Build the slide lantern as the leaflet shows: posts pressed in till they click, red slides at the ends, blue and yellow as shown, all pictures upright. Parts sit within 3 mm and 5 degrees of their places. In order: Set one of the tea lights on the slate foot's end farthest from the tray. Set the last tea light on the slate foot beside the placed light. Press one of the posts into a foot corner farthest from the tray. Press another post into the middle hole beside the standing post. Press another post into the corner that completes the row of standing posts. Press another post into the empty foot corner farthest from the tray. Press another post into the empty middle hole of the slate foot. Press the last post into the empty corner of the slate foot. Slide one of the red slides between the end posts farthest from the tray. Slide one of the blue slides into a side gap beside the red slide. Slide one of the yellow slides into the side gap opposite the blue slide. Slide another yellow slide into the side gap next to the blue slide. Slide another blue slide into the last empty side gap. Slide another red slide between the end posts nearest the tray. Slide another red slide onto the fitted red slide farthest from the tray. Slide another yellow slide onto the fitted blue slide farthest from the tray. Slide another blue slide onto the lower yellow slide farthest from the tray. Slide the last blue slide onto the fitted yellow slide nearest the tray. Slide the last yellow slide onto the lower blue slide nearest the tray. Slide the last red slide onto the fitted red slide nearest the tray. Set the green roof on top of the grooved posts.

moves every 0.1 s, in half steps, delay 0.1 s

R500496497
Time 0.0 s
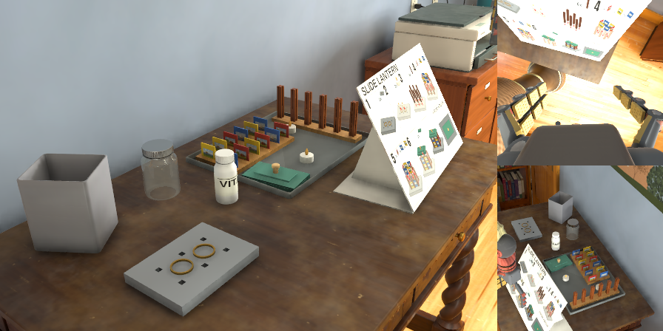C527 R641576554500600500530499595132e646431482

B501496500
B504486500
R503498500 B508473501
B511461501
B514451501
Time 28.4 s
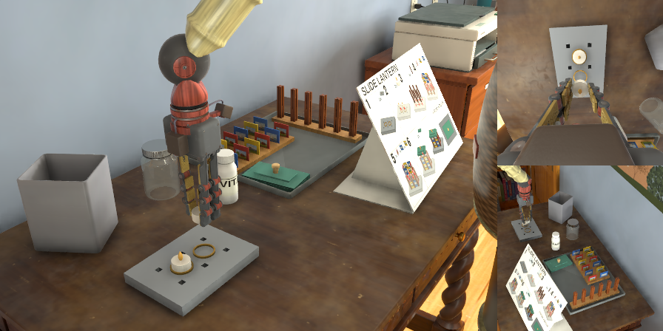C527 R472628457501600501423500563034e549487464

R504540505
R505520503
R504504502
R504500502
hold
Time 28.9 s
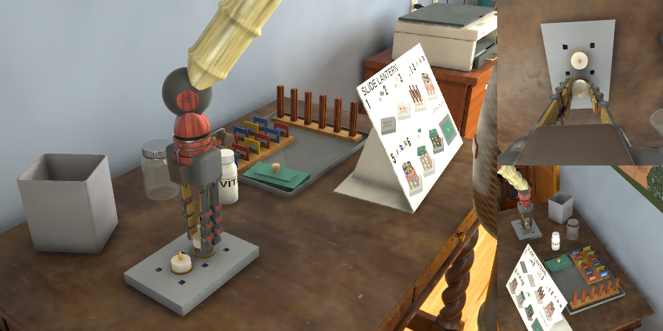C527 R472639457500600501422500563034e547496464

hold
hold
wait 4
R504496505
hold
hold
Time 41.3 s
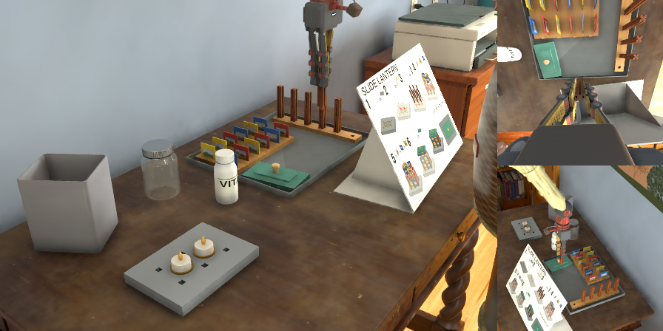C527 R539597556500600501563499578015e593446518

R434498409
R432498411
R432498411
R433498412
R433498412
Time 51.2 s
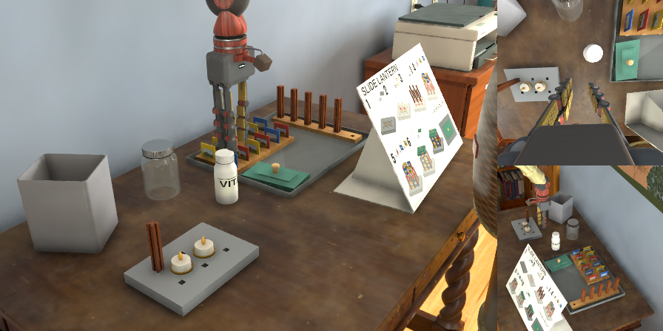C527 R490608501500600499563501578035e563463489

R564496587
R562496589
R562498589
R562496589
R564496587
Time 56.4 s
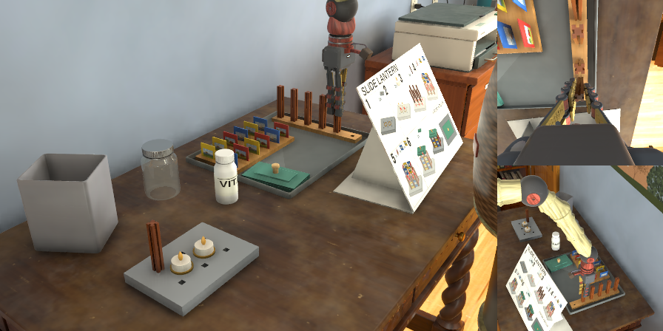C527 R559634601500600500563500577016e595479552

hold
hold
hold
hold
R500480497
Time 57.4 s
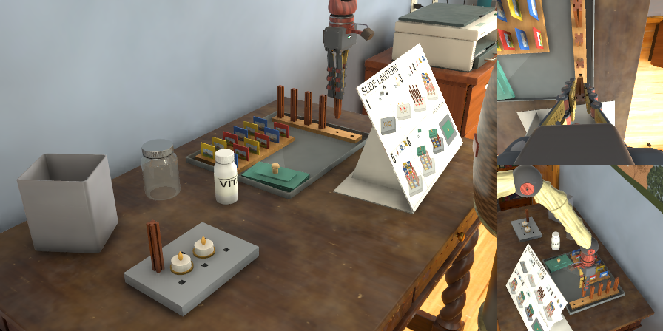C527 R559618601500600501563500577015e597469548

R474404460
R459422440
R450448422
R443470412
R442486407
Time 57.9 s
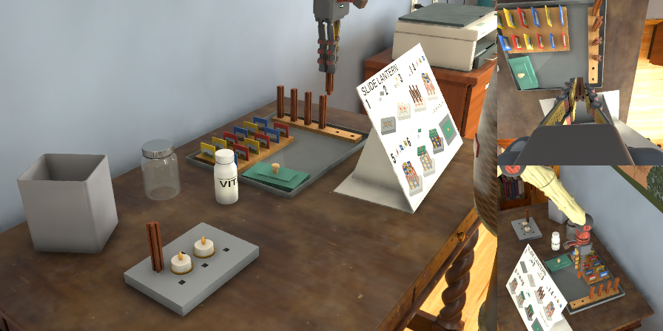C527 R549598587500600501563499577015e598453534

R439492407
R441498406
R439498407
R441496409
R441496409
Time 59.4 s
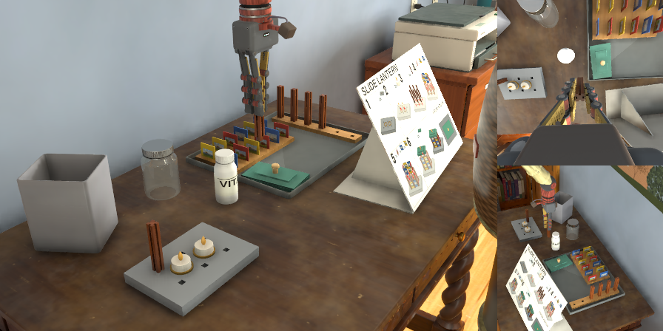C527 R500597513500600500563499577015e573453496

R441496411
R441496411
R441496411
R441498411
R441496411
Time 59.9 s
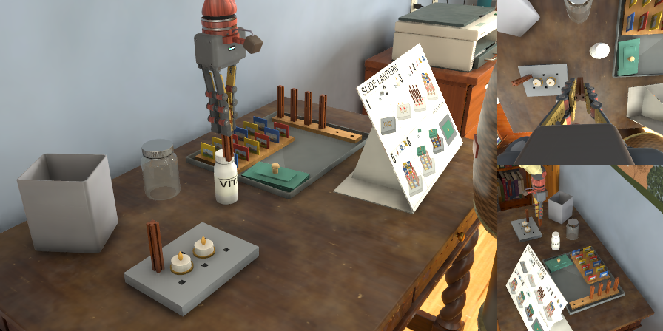C527 R483597488500600500563499577015e564459483

R441498411
R442504413
R446516415500498500500
R451538424
R458562436
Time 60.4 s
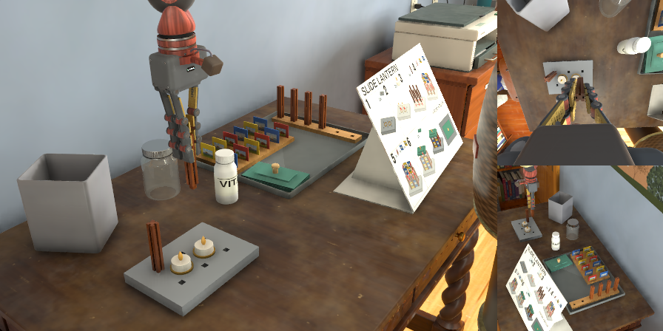C527 R467600465501600501563499578015e555470470

R472584458
R485592476
R498586494
R504568502
R505542503
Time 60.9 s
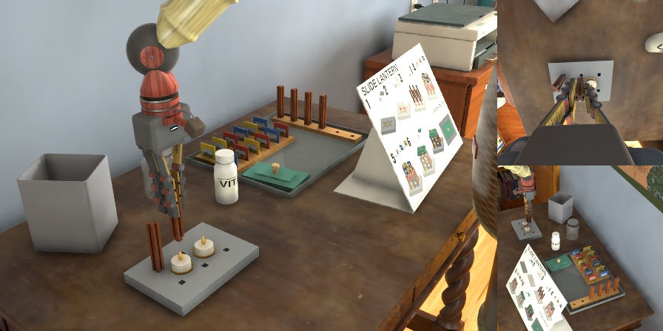C527 R461623456501600501563499578015e547490464

R505522503
R503506503
hold
hold
hold
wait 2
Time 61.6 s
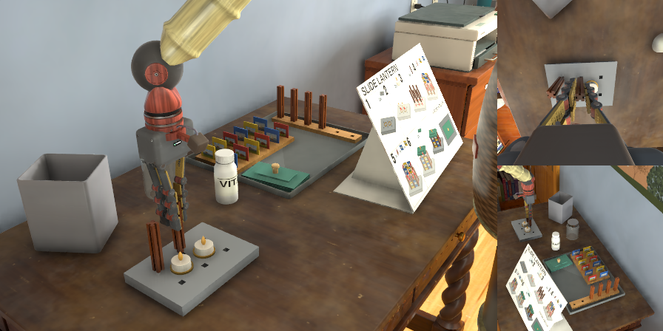C527 R461628456500600500563500578015e546495464

R504496505
hold
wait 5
R504502502
R505506503
R505510503
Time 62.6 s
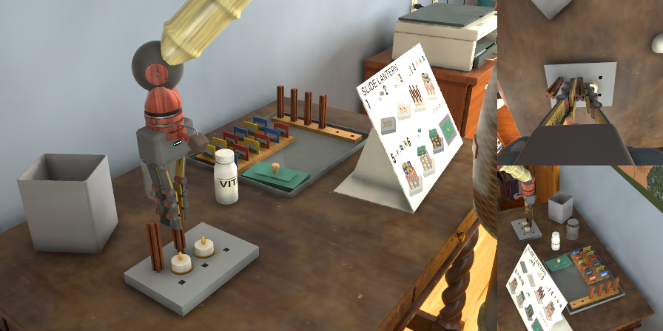C527 R461628456500600500563500578015e546495464

R504508502
R504504502
hold
hold
R503500500
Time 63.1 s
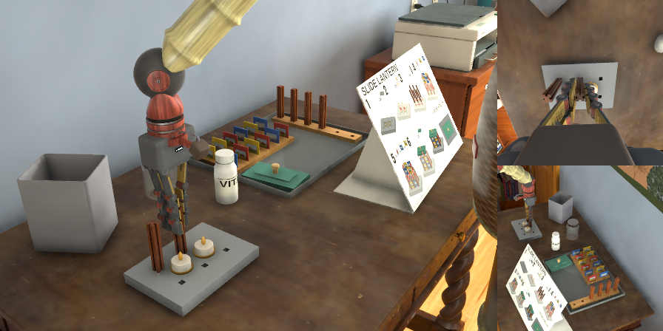C527 R461631457500600500563500578015e545497464

R503506500
R503510500
R504514502
R504520502
R504524502
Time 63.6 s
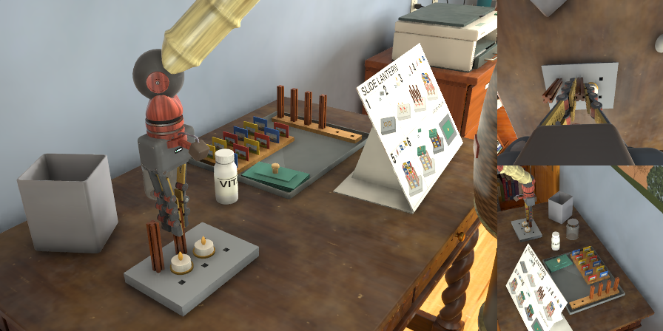C527 R461631457501600500563499578015e545499464

R506526500
hold
hold
hold
R504506499
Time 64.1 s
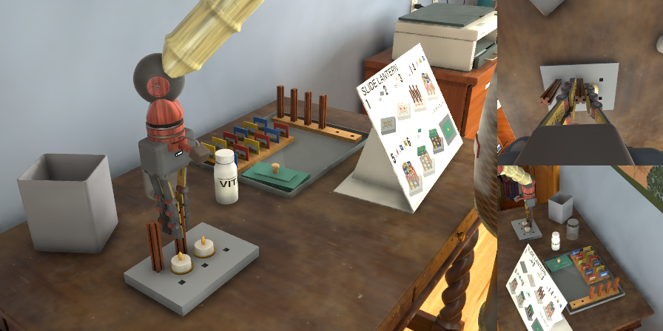C527 R461633457501600501563499578015e544501464

R504500499
R503496500
R504490499
hold
hold
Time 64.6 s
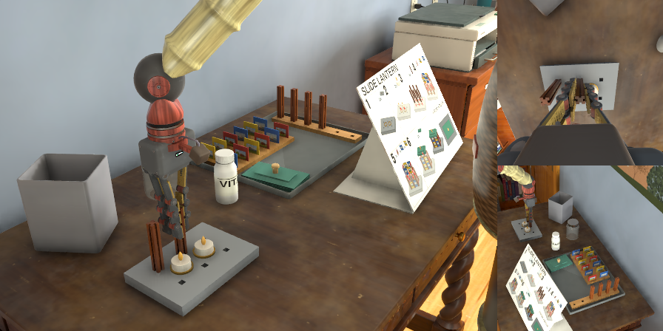C527 R461633457500600501563499578015e545499464

R503490500
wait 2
R503492500
R503494500498500501517
R503496500
hold
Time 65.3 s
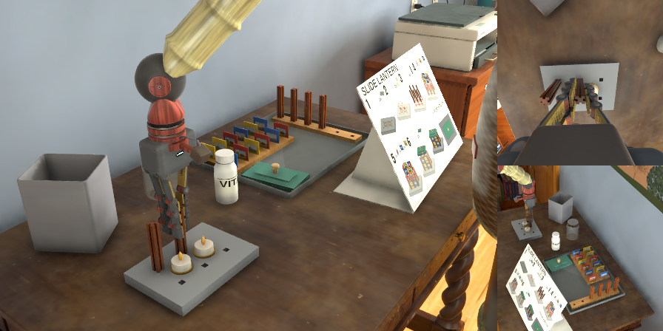C527 R461633457500600500563500578015e545498464

hold
R503496500
hold
hold
hold
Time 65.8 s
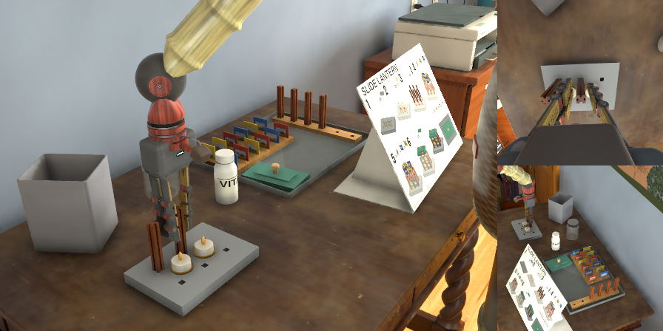C527 R461633456500600500563500578032e545499464

hold
hold
R503478500
R503456500
R501424502
R508406506500500500503
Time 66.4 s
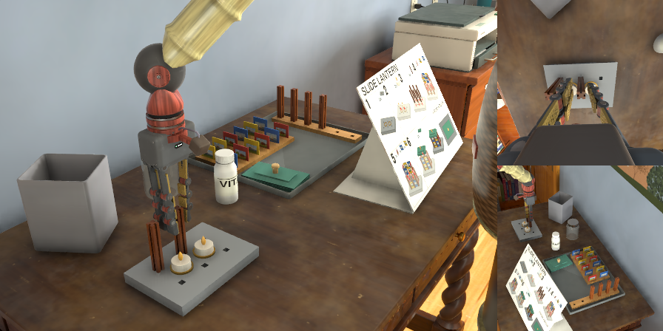C527 R461627457500600500563500578032e546495464

R518400527
R533414551
R546446576
R554476591
R560494599
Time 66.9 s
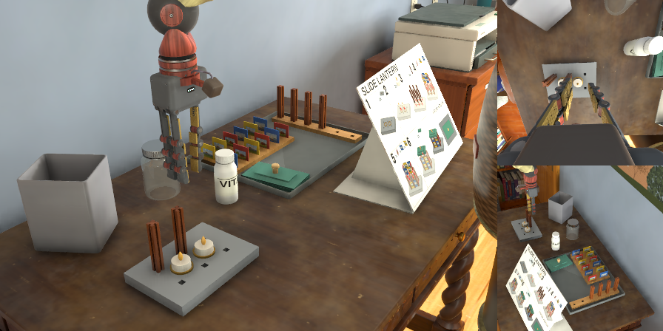C527 R468608469499600500563501578035e553475470

R559496597
R559496597
R559496597
R560496596
R559496597
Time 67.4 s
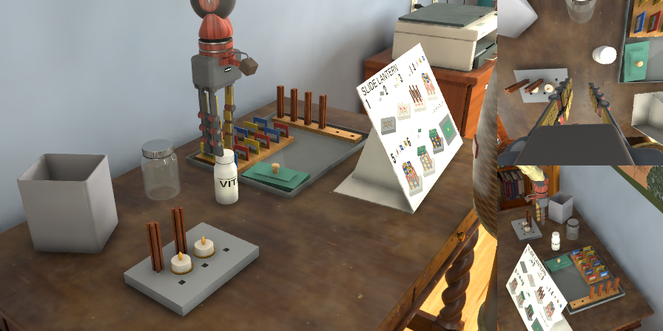C527 R483608495499600500563501578035e560467484

R560496599
R559496597
R559496597
R560498596
R559496597
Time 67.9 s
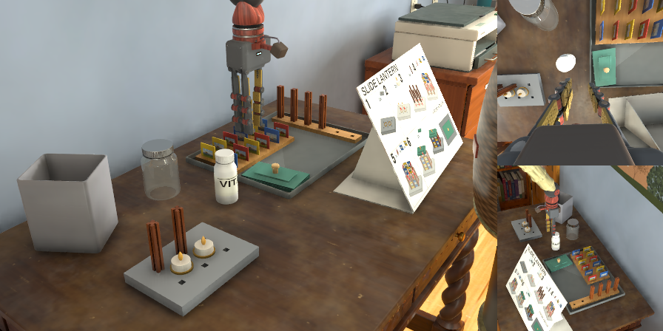C527 R498608521499600500563501578035e567462499

R559496597
R559496597
R559496597
R557498595
R557498595
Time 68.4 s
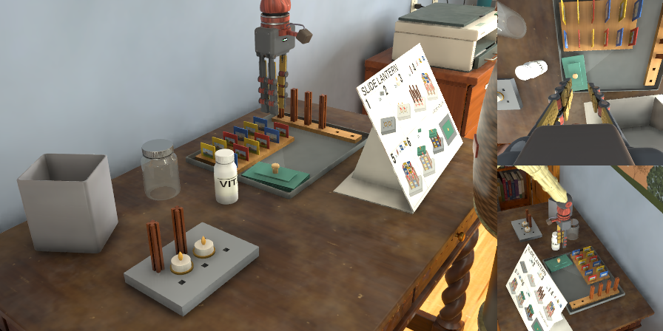C527 R514607547499600500563501578035e575459513

R557498595
R557496595
R557496595
R557496595
R558496593
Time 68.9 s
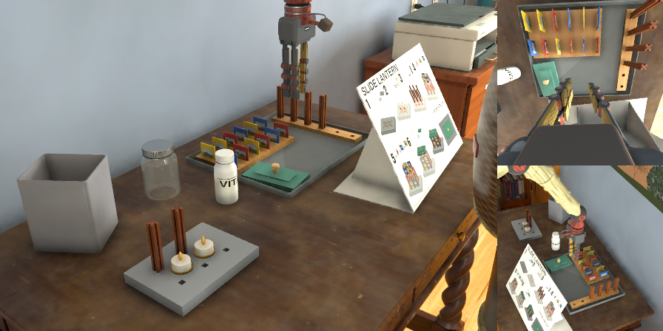C527 R529608573500600499563501578035e583460527

R558496593
R556496594
R556498594
R555508590
R550520581
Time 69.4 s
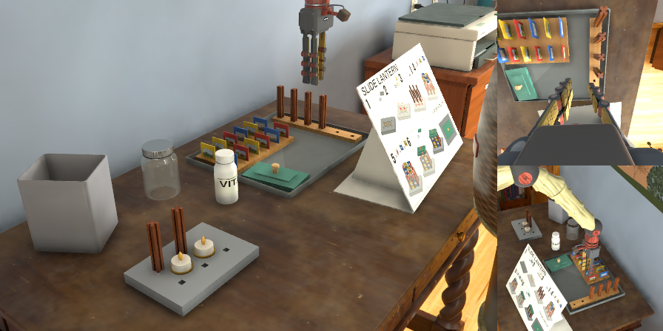C527 R544608599500600499563501578035e592464541

R535538554
R518550527
R507542505
R500524497
R499508496
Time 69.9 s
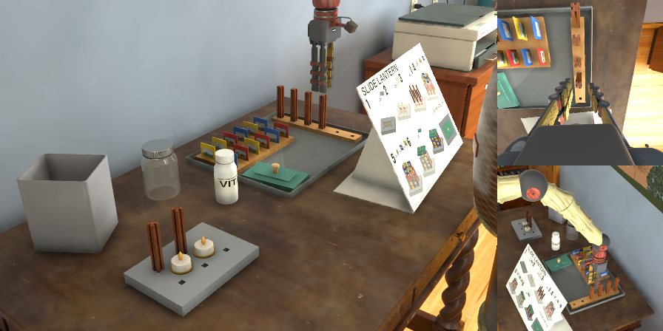C527 R550619610500600500563500578035e594474551

R502500496
hold
hold
hold
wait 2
R500496494
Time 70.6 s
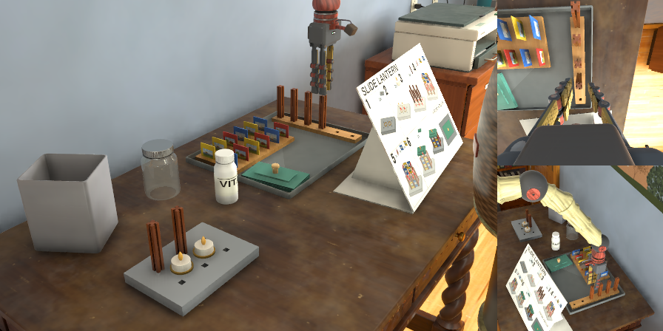C527 R550620610500600500563500578035e594475551

R499496493
hold
hold
R502498496500500500493
R502512496500502500500
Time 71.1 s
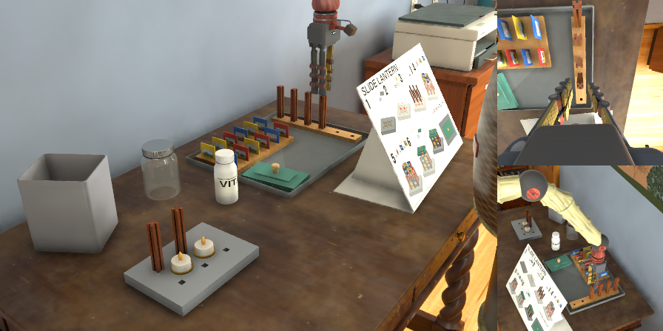C527 R550620610500600500563500578035e593475551

R502530493
R502550493
R502556496
R502544499
R502522499
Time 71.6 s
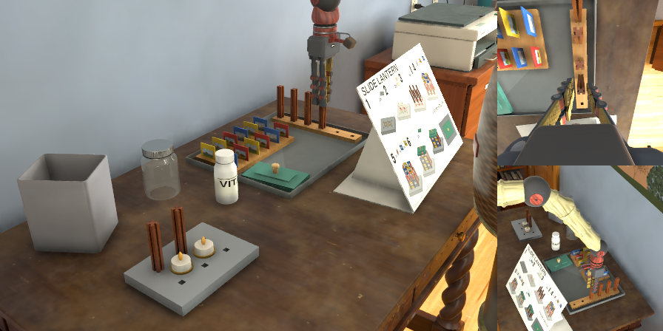C527 R550630609500600500563500577028e591482553

R503506497
hold
R500496497
R500496497500500500472
hold
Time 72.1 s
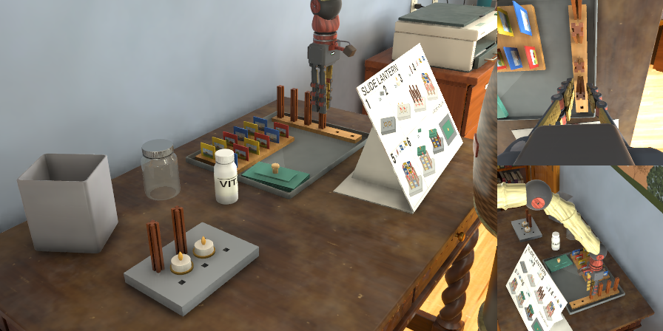C527 R550633609500600500563500577028e591485554

hold
hold
hold
hold
hold
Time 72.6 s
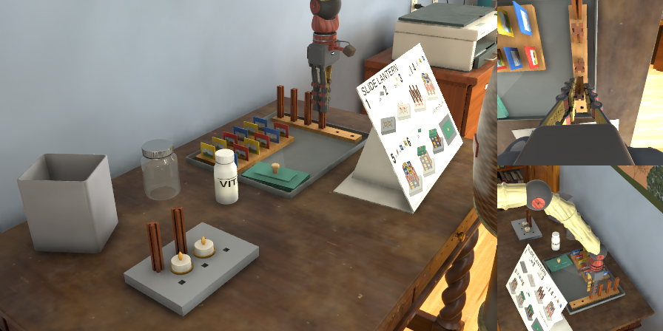C527 R550633609500600500563500577016e591485554

hold
hold
hold
R500480497
R500460497
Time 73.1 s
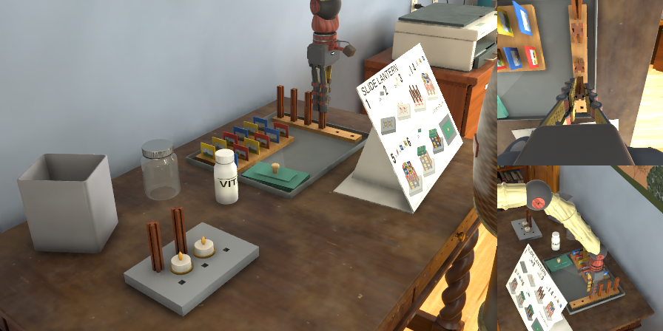C527 R550633609500600500563500577015e591485554

R500428497
R502406496
R497392490
R490394479
R478404458
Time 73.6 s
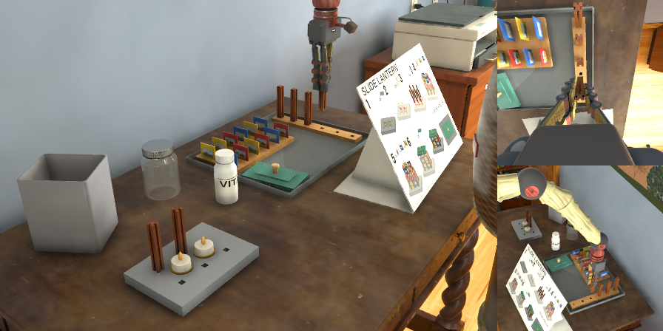C527 R549615608500600501563500577015e594471549

R465420438
R457446418
R452468407
R450486404
R448494405
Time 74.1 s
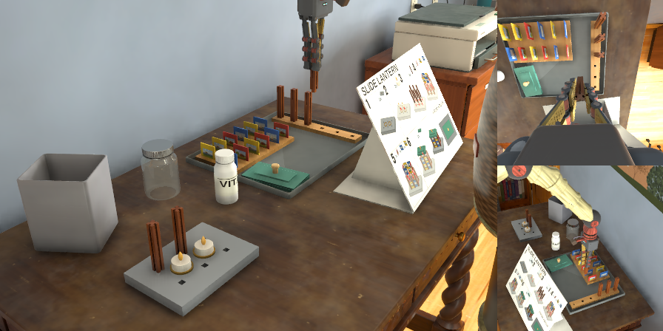C527 R540597591500600501563499577015e593456535

R450498404
R451498402
R450496404
R448494402
R448496402
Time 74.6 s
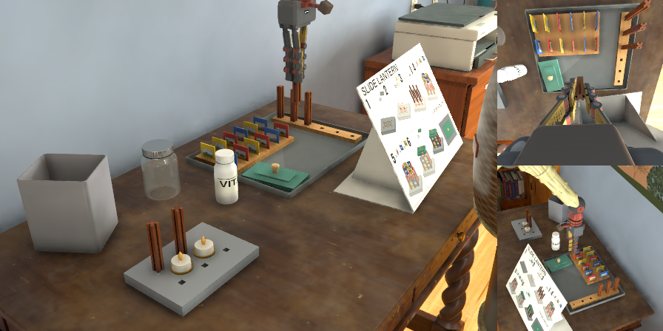C527 R526597566500600501563499577015e585453522

R447498403
R448496405
R448496405
R448496405
R450498404
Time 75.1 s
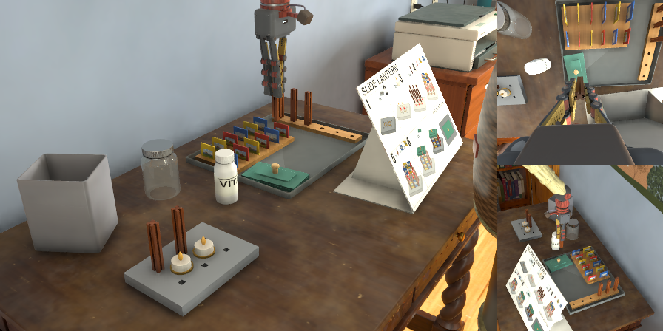C527 R511597540500600501563499577015e578453508

R449498406
R449496406
R449496406
R449496406
R449498406
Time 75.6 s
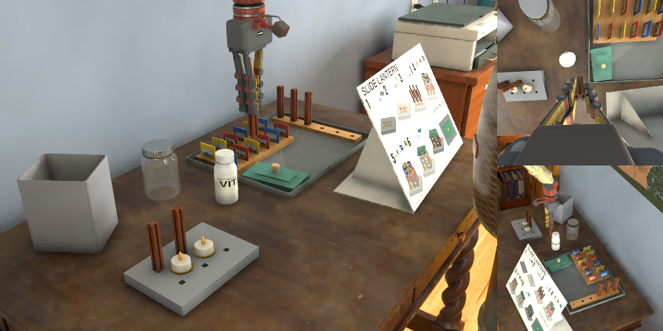C527 R497597514500600501563499577015e571455495

R448496408
R451498408
R451498408
R451506408
R450516411
